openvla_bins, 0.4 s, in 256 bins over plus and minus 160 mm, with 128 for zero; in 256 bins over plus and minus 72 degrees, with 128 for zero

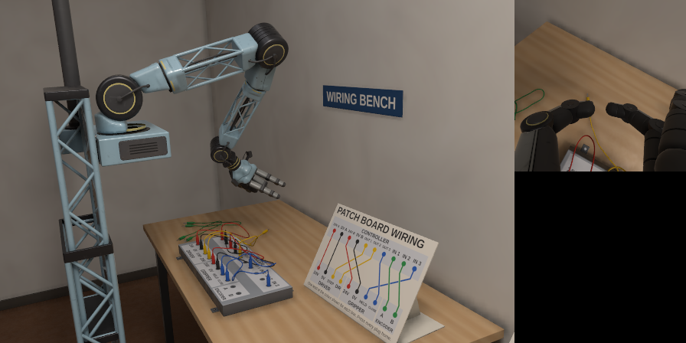R 8 83 1968, 54 61 58, 73 0 -68, 17, tips 0 -21 158, 30 123 159, 0 19 161, -30 125 157. Base. Camera 765, -5 -97 -24

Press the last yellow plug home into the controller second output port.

143 200 163 132 115 119 28 128 128 128 128 128 128 128 128 128 128 128 128 128 128 128
